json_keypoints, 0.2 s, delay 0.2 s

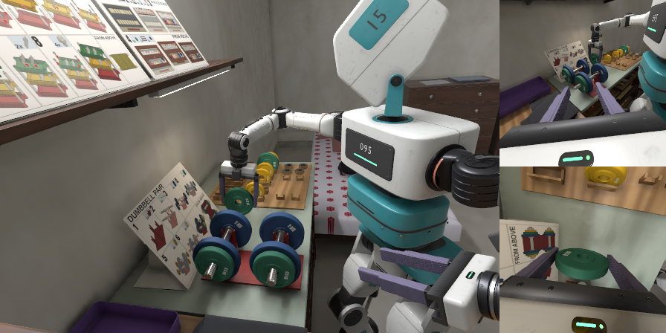R 454 -353 113, 9 -6 -99, -87 48 -11, 119. L 325 285 285, 36 -88 -30, -93 -38 0, 64. Base. Camera 638 640 695, -22 -89 -40, -96 28 -10
{"right": {"points": [443.3, -345.6, 232.7, 514.9, -386.3, 121.0, 394.0, -318.8, 105.8]}, "left": {"points": [281.7, 390.6, 321.6, 286.2, 268.9, 285.1, 363.7, 300.7, 284.9]}, "base": [0.0, 0.0, 0.000]}

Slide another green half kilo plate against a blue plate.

{"right": {"points": [465.4, -293.0, 218.1, 529.4, -328.7, 104.7, 421.8, -268.3, 92.6]}, "left": {"points": [281.5, 390.9, 321.3, 286.0, 269.2, 284.9, 363.6, 301.0, 284.7]}}
